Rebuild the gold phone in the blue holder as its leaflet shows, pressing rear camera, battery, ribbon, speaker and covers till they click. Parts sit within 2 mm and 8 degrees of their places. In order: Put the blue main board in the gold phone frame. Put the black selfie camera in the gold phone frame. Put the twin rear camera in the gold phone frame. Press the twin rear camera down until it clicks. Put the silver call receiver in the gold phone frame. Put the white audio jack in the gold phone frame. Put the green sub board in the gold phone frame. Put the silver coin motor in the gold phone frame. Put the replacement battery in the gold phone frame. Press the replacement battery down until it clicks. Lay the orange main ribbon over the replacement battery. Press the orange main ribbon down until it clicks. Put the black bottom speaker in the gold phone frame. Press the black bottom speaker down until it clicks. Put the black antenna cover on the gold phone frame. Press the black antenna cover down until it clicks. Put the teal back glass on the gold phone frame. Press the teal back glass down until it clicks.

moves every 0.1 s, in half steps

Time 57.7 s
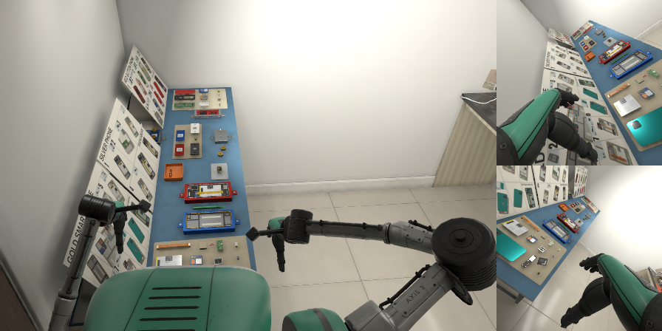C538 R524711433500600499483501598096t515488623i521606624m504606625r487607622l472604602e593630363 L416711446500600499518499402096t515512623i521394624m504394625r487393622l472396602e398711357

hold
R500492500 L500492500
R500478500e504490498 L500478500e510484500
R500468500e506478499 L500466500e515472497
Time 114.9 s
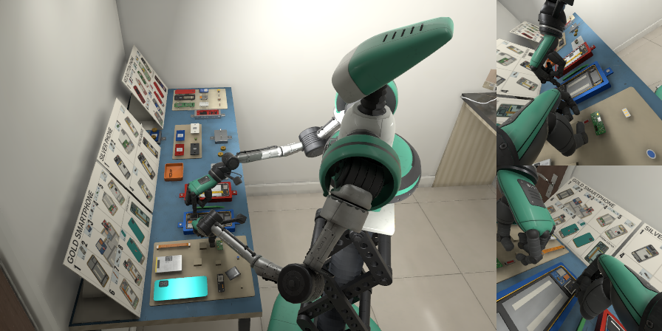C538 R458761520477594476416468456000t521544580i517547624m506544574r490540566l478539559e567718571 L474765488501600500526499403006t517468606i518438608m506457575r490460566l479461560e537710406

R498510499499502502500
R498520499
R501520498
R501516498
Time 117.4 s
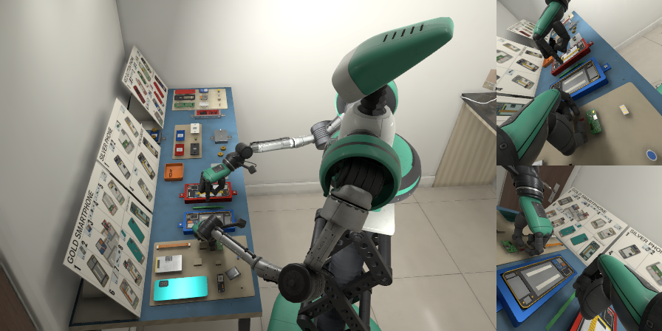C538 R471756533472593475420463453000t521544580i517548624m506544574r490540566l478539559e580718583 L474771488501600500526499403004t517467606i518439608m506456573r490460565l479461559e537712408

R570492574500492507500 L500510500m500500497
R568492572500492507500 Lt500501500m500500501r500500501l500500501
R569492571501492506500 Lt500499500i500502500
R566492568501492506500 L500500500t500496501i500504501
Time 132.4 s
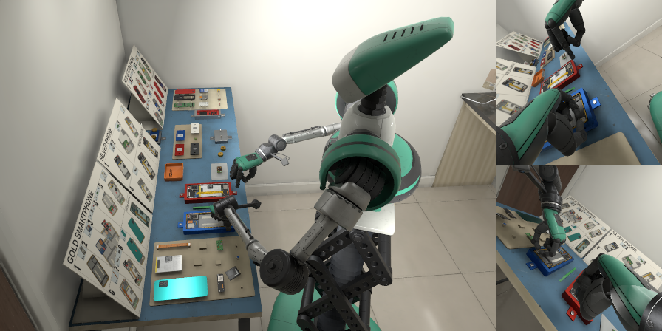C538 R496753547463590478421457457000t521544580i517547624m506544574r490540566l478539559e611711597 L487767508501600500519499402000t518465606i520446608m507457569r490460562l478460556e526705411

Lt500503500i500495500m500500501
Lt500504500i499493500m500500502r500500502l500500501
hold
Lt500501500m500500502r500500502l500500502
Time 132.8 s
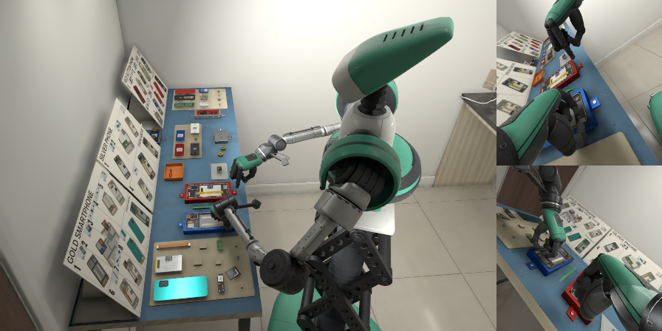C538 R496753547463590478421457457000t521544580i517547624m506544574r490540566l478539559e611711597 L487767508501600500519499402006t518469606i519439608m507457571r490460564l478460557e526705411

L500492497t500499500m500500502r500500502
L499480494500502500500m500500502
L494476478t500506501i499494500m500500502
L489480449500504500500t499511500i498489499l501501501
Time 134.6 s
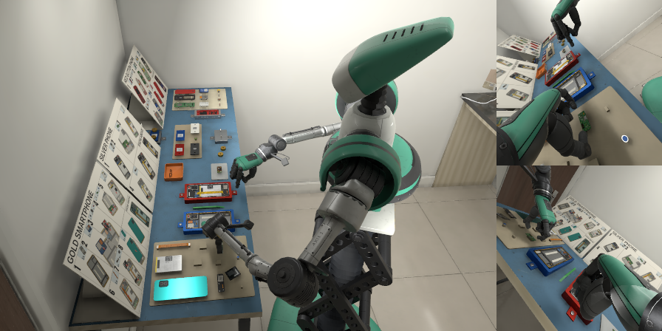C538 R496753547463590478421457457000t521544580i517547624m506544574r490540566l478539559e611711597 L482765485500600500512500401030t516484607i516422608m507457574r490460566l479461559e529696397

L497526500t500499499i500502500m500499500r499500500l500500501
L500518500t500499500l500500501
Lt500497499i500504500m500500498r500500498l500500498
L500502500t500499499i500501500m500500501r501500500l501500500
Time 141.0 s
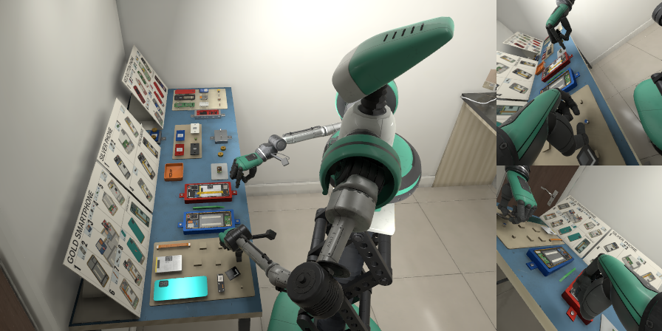C538 R496753547463590478421457457000t521544580i517547624m506544574r490540566l478539559e611711597 L497764472501600500518500402008t517470606i518438608m507456574r490460566l479461560e539683382

Lt500499500r500499500
hold
hold
L499512502500498500500t500499499i500502499
L500522503t500498499m500500498r500500498l500499498
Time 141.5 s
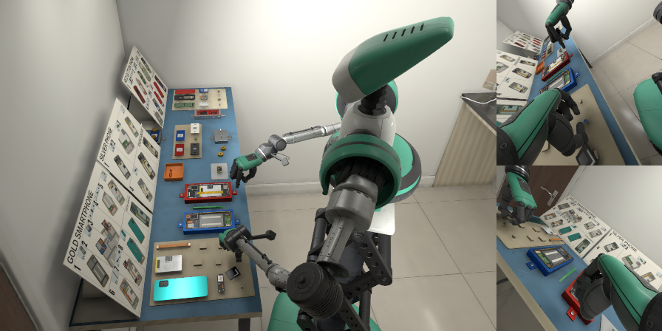C538 R496753547463590478421457457000t521544580i517547624m506544574r490540566l478539559e611711597 L497765473501600500519499402006t517468606i518438608m506456574r490460566l479461560e539684383

L502524501t500499500m499500500r500501500l500499500
L500520500t500499500i500501500m500500498r500500498l500500499
L500516500t500499500i500501500m500500498r500500498l500500498
L500512500m500500497
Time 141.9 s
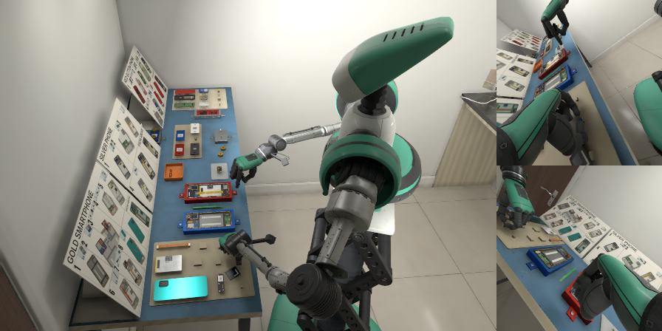C538 R496753547463590478421457457000t521544580i517547624m506544574r490540566l478539559e611711597 L497769473501600500519500402004t517467606i518440607m506456572r490460564l479461558e539687384

Lt500500501i500500501m500500502r500500502l500500501
Lm500500502r500500502
Lt500498500i500502500m500500503r500500502
Lt500496500i500505500
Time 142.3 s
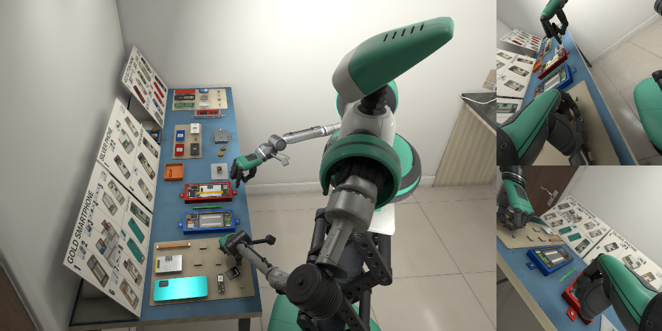C538 R496753547463590478421457457000t521544580i517547624m506544574r490540566l478539559e611711597 L497770473501600500519500402004t517466607i518440608m506456573r490460566l478461559e539687384

Lt500496500i500505500
Lt500497500i501505500
Lt500502500i500501499
Lt500501499i500502498m500500498r500500498l501500499
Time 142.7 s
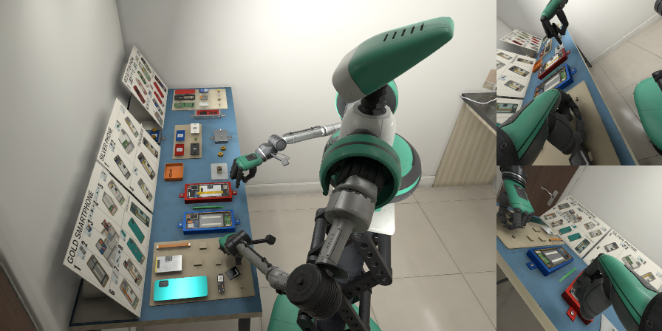C538 R496753547463590478421457457000t521544580i517547624m506544574r490540566l478539559e611711597 L497770473501600500519500402000t517465607i518443608m506457574r490460566l478461559e539687384

Lt500499498i500503498m500500497l501500498
Lm500500497r500500497
Li500501500m500500497r500499498l500499498
Lt501498500r500499498
hold
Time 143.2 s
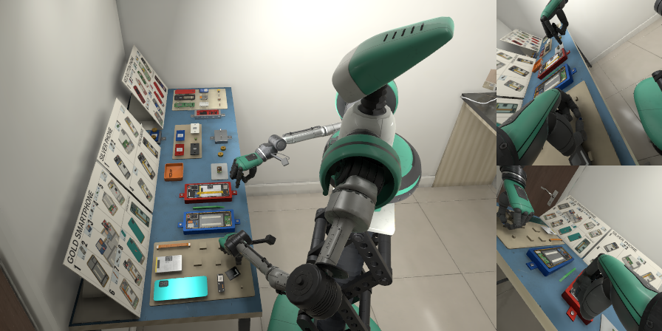C538 R496753547463590478421457457000t521544580i517547624m506544574r490540566l478539559e611711597 L497770473501600500519500402000t517465606i519445607m506456570r490459562l479460556e539687384

hold
L499486502
L498470509
L491468538
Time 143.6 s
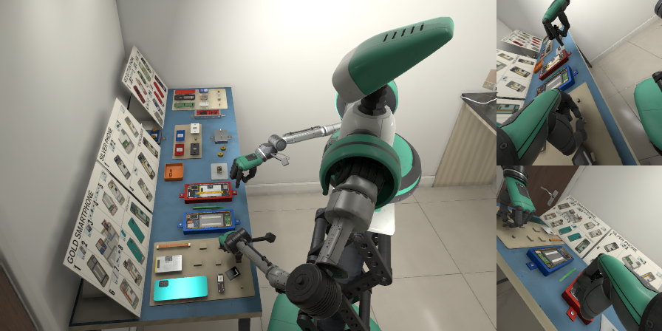C538 R496753547463590478421457457000t521544580i517547624m506544574r490540566l478539559e611711597 L497767474501600500519500402000t518464606i519444608m506456570r490459562l479460556e538686384

L482474572500502500500
L480486595
L478494601i500502499
L478498604500502500500
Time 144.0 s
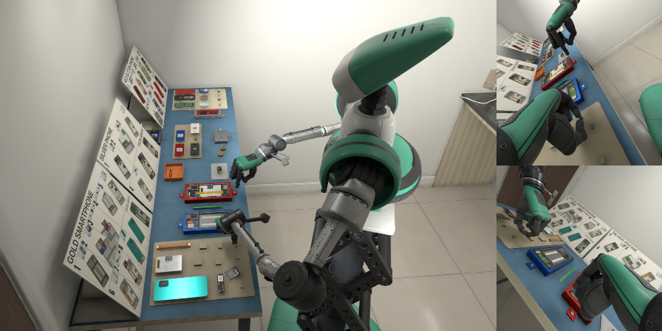C538 R496753547463590478421457457000t521544580i517547624m506544574r490540566l478539559e611711597 L492764492501600500518499402000t518464606i519444608m506456570r490459562l479460556e532697396

L476498603
L478498601t500498499
L480498595
L483500578
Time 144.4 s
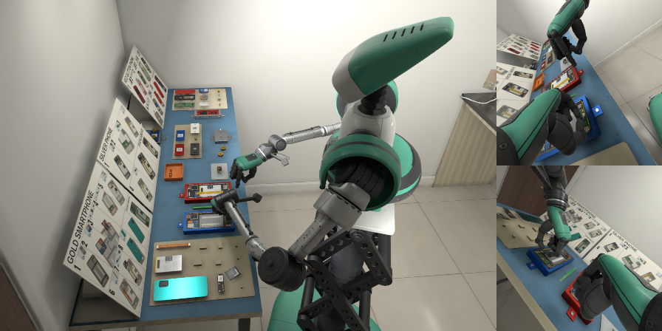C538 R496753547463590478421457457000t521544580i517547624m506544574r490540566l478539559e611711597 L488764511502600499517499401000t518464606i519445608m506456570r490459562l479460556e524706415

L490504555500502503500
L494508531
L497510513
hold
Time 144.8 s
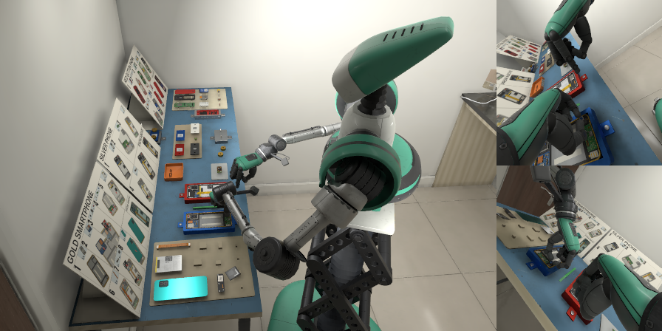C538 R496753547463590478421457457000t521544580i517547624m506544574r490540566l478539559e611711597 L486765522501600499516499401000t518464606i519445608m506456570r490459562l479460556e522708423

hold
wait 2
L500500500
hold
hold
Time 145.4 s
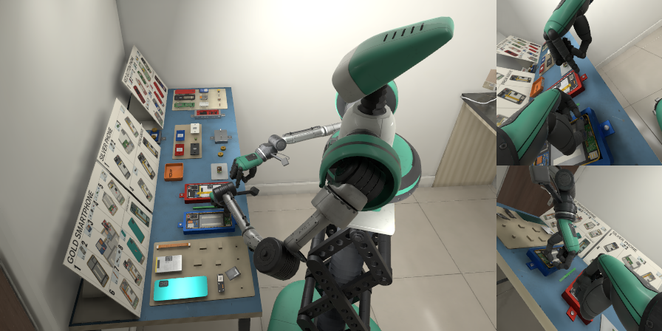C538 R496753547463590478421457457000t521544580i517547624m506544574r490540566l478539559e611711597 L486766522500600499516499401000t518464606i519445608m506456570r490459562l479460556e522708423

L498504499
L497508498
L498508496501500498500
L500506497
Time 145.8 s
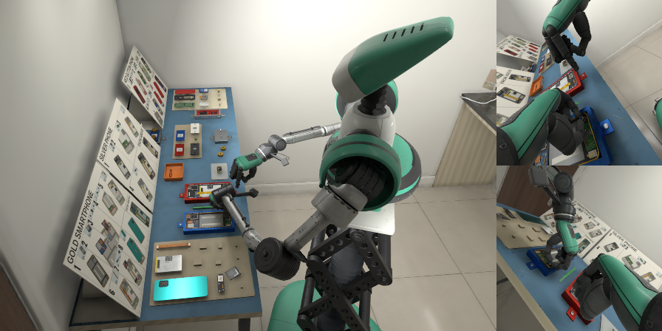C538 R496753547463590478421457457000t521544580i517547624m506544574r490540566l478539559e611711597 L485767522501600500516500401000t518464606i519445608m506456570r490459562l479460556e523708423

hold
hold
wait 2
L499498502
hold
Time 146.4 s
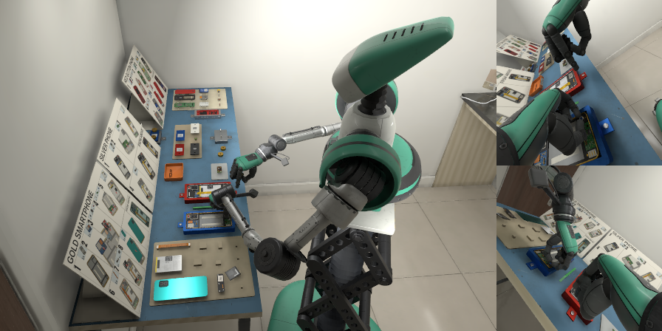C538 R496753547463590478421457457000t521544580i517547624m506544574r490540566l478539559e611711597 L485767522501600500516500401000t518464606i519445608m506456570r490459562l479460556e523708423

L500500500
L500502500
hold
hold
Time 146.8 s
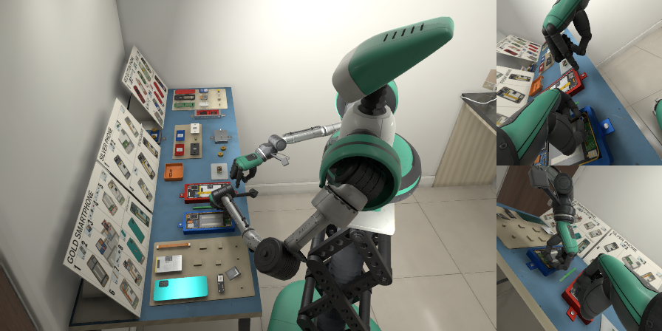C538 R496753547463590478421457457000t521544580i517547624m506544574r490540566l478539559e611711597 L485767522501600500516500401000t518464606i519445607m506456570r490459562l479460556e523708423

Lt500499499i500501500
hold
Lt500501500i500499500
Lt500501500i500498500
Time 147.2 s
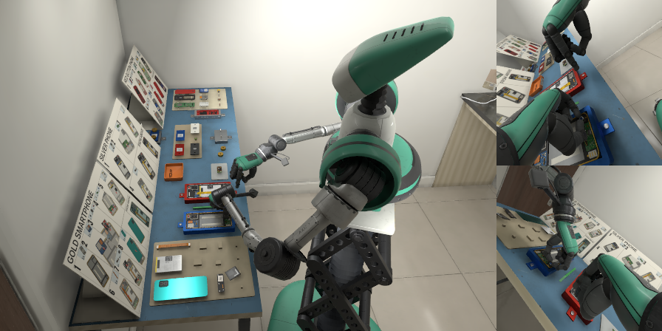C538 R496753547463590478421457457000t521544580i517547624m506544574r490540566l478539559e611711597 L485767522501600500516500401000t518464606i519445608m506457569r490459562l479460556e523708423

Lt500502500i500497500
Lt500503500i499497500
Lt500503500i499496500
Li499496500
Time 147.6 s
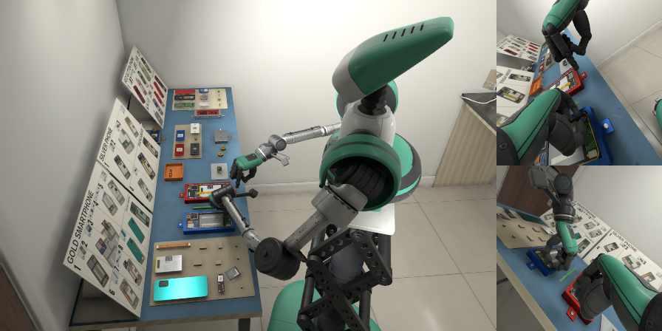C538 R496753547463590478421457457000t521544580i517547624m506544574r490540566l478539559e611711597 L485767522501600500516500401003t518467606i518442607m506457569r490459562l479460556e523708423

L500496500
L500482497i500499500e490490493
L495468491500498500500t500503500i499497500m500500501r500500501l500500501
L483470477500488500500t499508501i499491500m500500502r500500502l500500502
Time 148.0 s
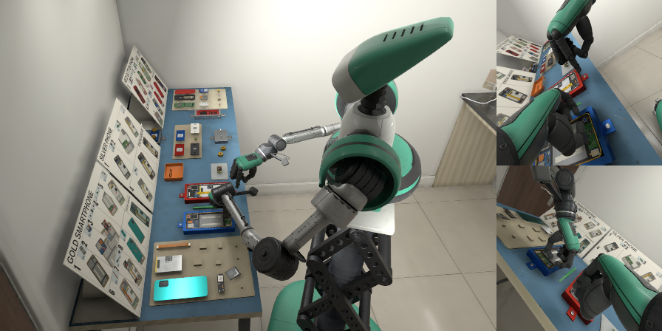C538 R496753547463590478421457457000t521544580i517547624m506544574r490540566l478539559e611711597 L485765521501600500516500401005t518468606i518439607m506457570r490459562l479460556e521706421

L471478462500476500500t499513502i498486500
L466488456500468500500t498516505i498483505m500500503r500500502
L466494456500466500500t497516511i498483513m500500503r500500502l500501501
L467498457500464500500t498515515i499483517
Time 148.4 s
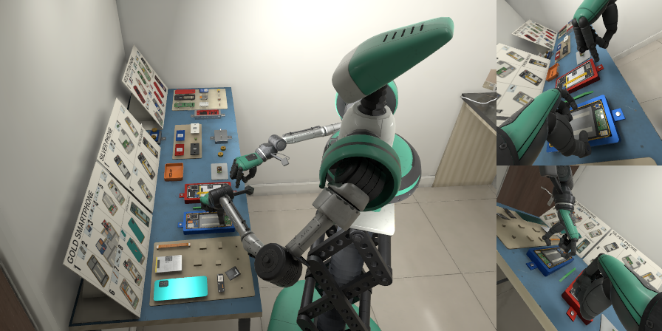C538 R496753547463590478421457457000t521544580i517547624m506544574r490540566l478539559e611711597 L479761513501600500535500406029t516483610i516422611m506457572r490459564l478460558e523705415

L466498456498464499500t501518513i500486512
L466498456498466499500t501515507i500488505l501500501
L466498456499466502500t501509502i500493501
L467500457499464502500t499504500
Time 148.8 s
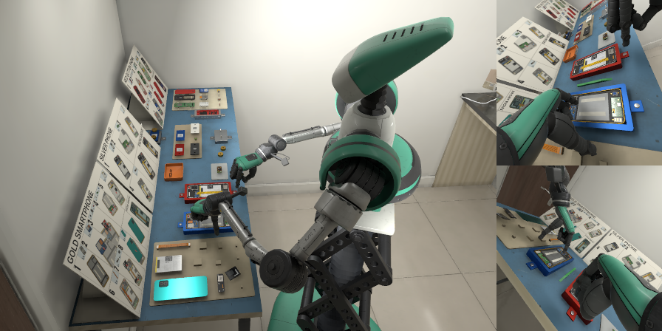C538 R496753547463590478421457457000t521544580i517547624m506544574r490540566l478539559e611711597 L470761503501600500561499421062t516505625i515400626m506457574r490459566l479461559e526705410

L467498457500464500500
L467498457500466500500r500501500
L466498456500466500500
L467500457498466499500
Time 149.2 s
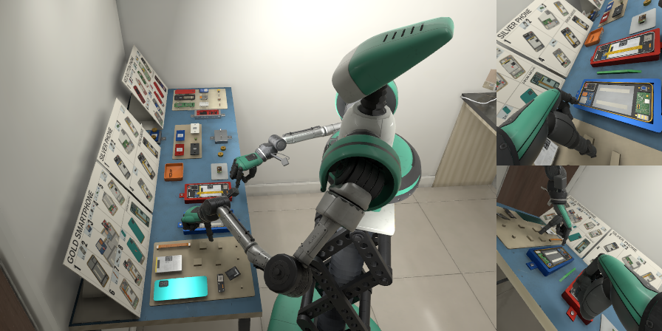C538 R496753547463590478421457457000t521544580i517547624m506544574r490540566l478539559e611711597 L464760494501600500578499437063t515507625i515400626m506457574r490460566l479461560e529705408

L467500457497464500500
L466498456499464502500
L467498457500466500500
L467498457500466500500
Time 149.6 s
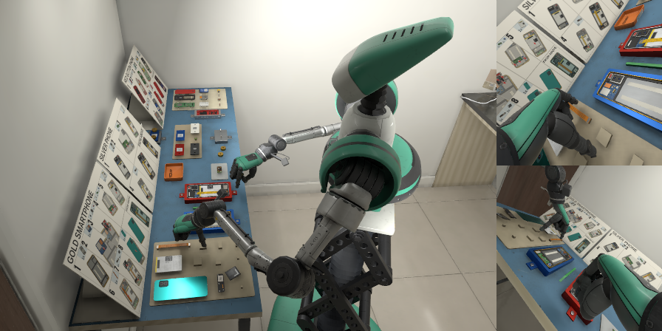C538 R496753547463590478421457457000t521544580i517547624m506544574r490540566l478539559e611711597 L456760484502600500593499463063t515507625i515400626m506457574r490460566l479461560e530706407

L466498456499464502500
L467500457497464500500
L467498457498466499500
L466498459500466500500e492498507
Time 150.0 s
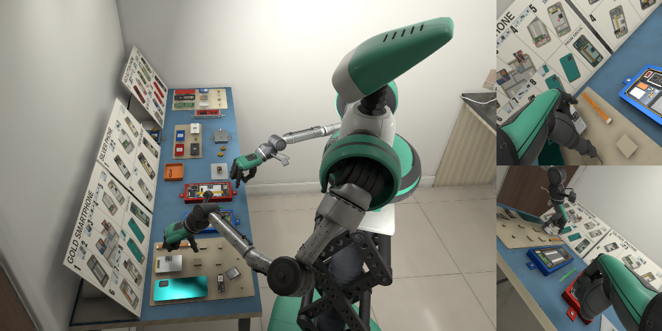C538 R496753547463590478421457457000t521544580i517547624m506544574r490540566l478539559e611711597 L449760474502600500599498488063t515507625i515400626m506457574r490460566l479461560e530707408

L464500458500466500500
L469502458499472502500
L472506464499478502500
L483512477500488500500
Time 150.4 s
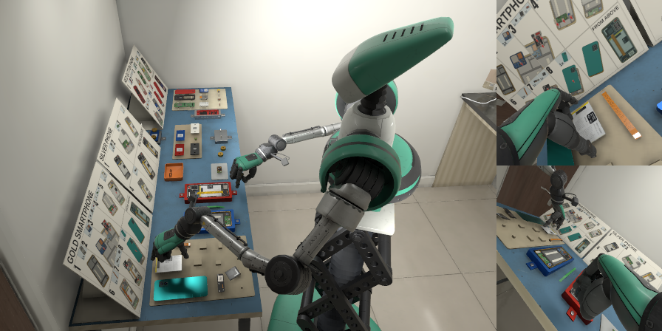C538 R496753547463590478421457457000t521544580i517547624m506544574r490540566l478539559e611711597 L441761465501600500599499510063t515507625i515400626m506457574r490460566l479461560e529707410

L492514491500496500500
hold
hold
hold
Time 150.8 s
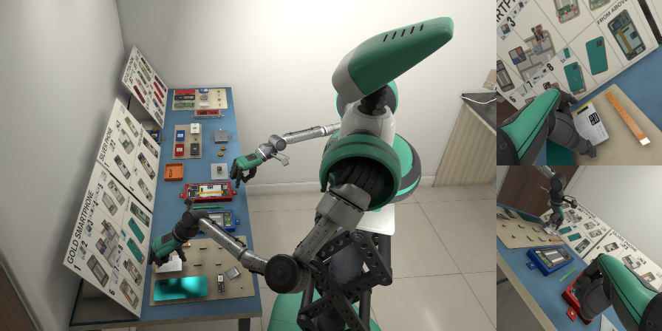C538 R496753547463590478421457457000t521544580i517547624m506544574r490540566l478539559e611711597 L440762464501600500599499512063t515507625i515400626m506457574r490460566l479461560e528707411

L501500498
hold
L500500500
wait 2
R493500487500500497500
R483502469499500494500
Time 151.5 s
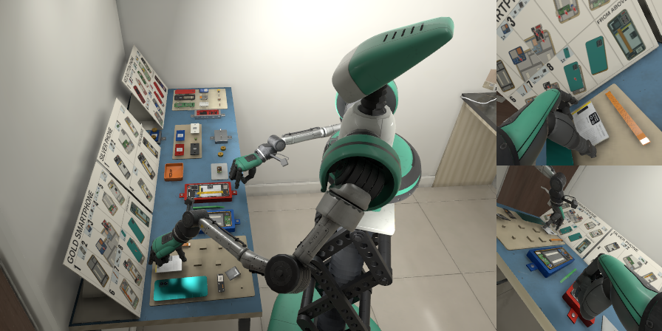C538 R496753546464590478420457457000t521544580i517547624m506544574r490540566l478539559e610712596 L440762464501600500599499512063t515507625i515400626m506457574r490460566l479461560e529707411

R470506444499498492500
R460510424499498489500
R455512415498498486500
R457516419498498486500
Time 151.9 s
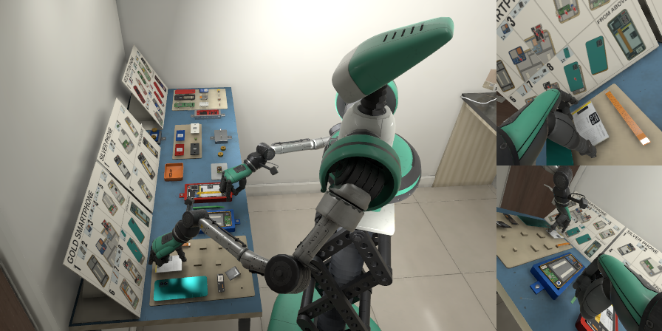C538 R487756528473593476417465456000t521544580i517547624m506544574r490540566l478539559e599720584 L440763464501600500599499512063t515507625i515400626m506457574r490460566l479461560e529707411

R471522442497498490500
R486528469499500494500
R496526489
R498518499
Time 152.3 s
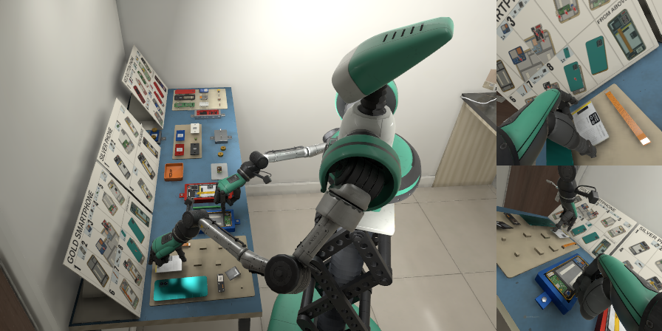C538 R484762522477594476416468456000t521544580i517547624m506544574r490540566l478539559e592723577 L440763464501600500599499512063t515507625i515400626m506457574r490460566l479461560e529707411

R500514500
R500512500
R502508501
hold
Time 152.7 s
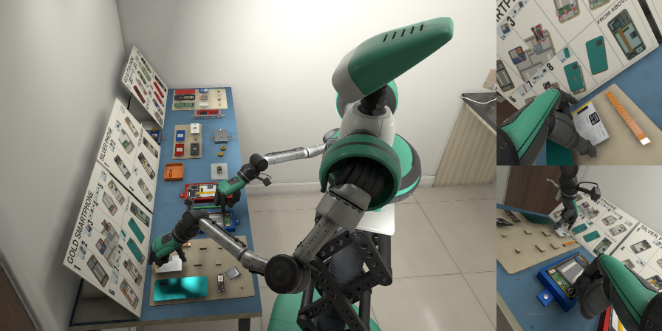C538 R484764522477594476416468456000t521544580i517547624m506544574r490540566l478539559e592723577 L440763464501600500599499512063t515507625i515400626m506457574r490460566l479461560e529707411

R503500500
R503498500
R504498501
R504498501
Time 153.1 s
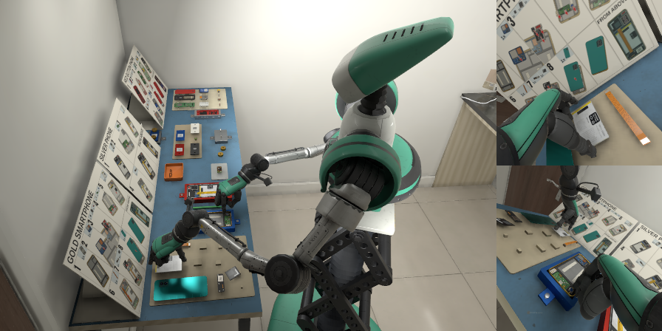C538 R484764522477594476416468456000t521544580i517547624m506544574r490540566l478539559e593723577 L440763464501600500599499512063t515507625i515400626m506457574r490460566l479461560e529707411

R504500501
hold
hold
R500498500
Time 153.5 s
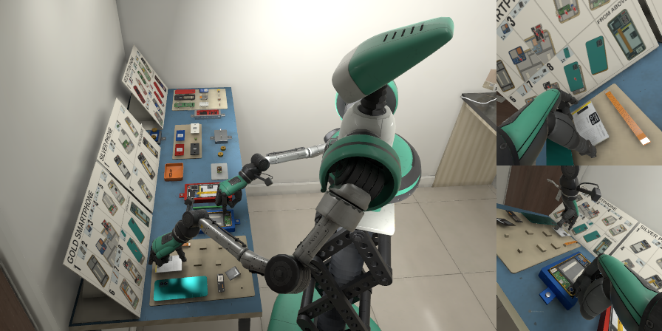C538 R485764522477594475416468456000t521544580i517547624m506544574r490540566l478539559e593723578 L440763464501600500599499512063t515507625i515400626m506457574r490460566l479461560e529707411

R500492500
R502482501
R503470510500498503500
R507462523501496506500
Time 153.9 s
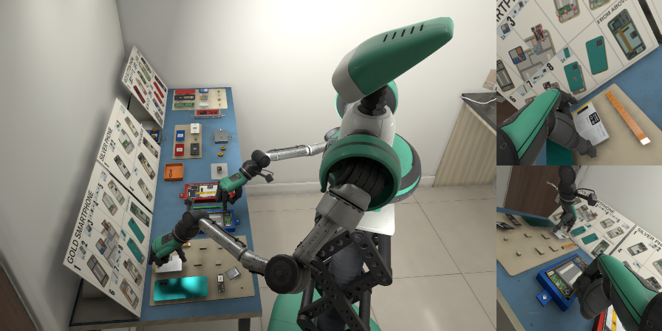C538 R485759524475594476417467455000t521544580i517547624m506544574r490540566l478539559e594723579 L440763464501600500599499512063t515507625i515400626m506457574r490460566l479461560e529707411

R515468552501492508500
R522480580500490510500e529462570
R524488594500490510500
R525490595500492510500
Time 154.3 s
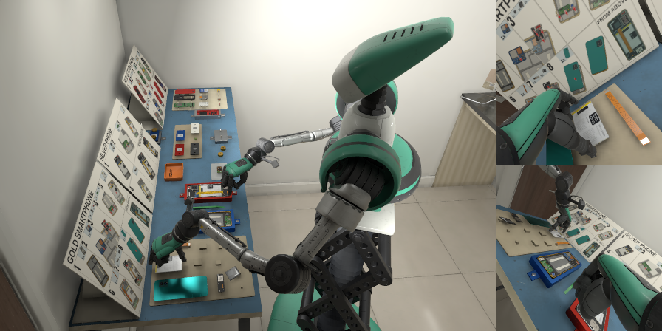C538 R489755538471592475422462451000t521544580i517547624m506544574r490540566l478539559e600715592 L440763464501600500599499512063t515507625i515400626m506457574r490460566l479461560e529707411

R525492589501492508500
R522494583500492507500
R517496563499494504500
R511496541499496504500
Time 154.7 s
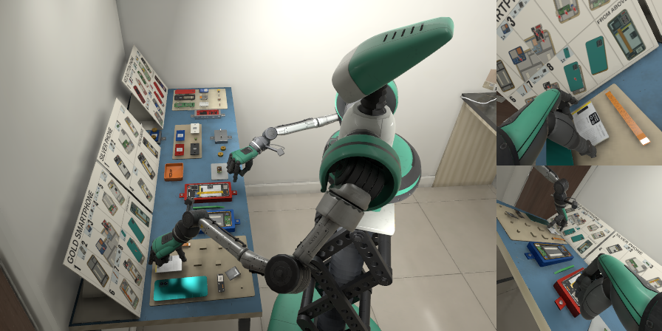C538 R494754556467590473427457447000t521544580i517547624m506544574r490540566l478539559e606705603 L440763464501600500599499512063t515507625i515400626m506457574r490460566l479461560e529707410

R505498519
hold
hold
hold
L503510500
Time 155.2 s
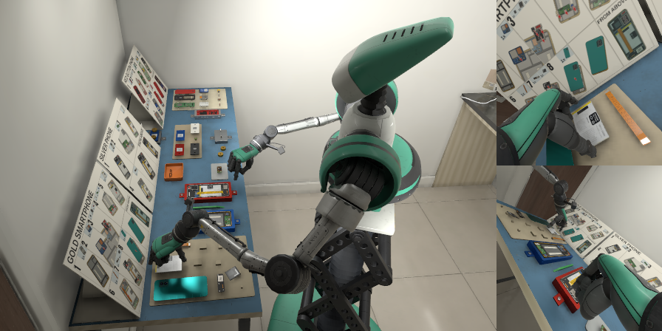C538 R494753558466590473428456446000t521544580i517547624m506544574r490540566l478539559e607705604 L440763464501600500599499512063t515507625i515400626m506457574r490460566l479461560e529707411

L506520499497500500500
L506522499
L503514500
L500506500
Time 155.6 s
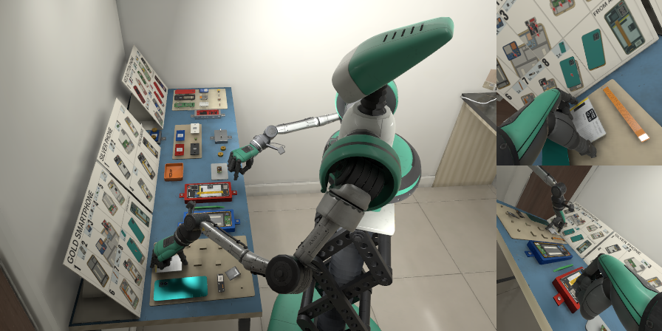C538 R494753558466590473428456446000t521544580i517547624m506544574r490540566l478539559e607705604 L441766464501600499599499512063t515507625i515400626m506457574r490460566l479461560e529708411

L500502500
hold
Lt500499500
Lt500497500i500503500
Lt500497500
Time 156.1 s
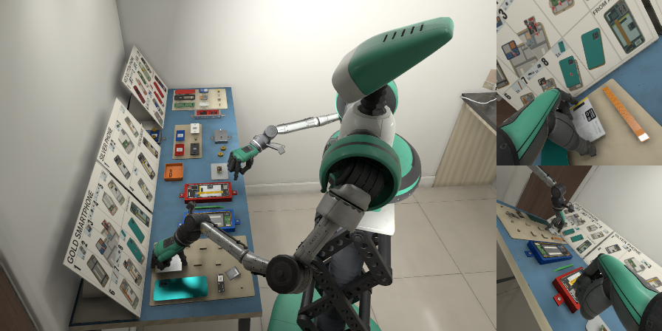C538 R494753558466590473428456446000t521544580i517547624m506544574r490540566l478539559e607705604 L441767464501600499599499512060t515504625i515402626m506457574r490460566l479461560e529708411

Lt500497500i500503500
Lt500497500i500503500
Lt500497500i500504500
Lt500501500i500499500
Lt500496501i500503501m500500499l500500499
Lt500491501i500508501m500500497r500500497l500500497
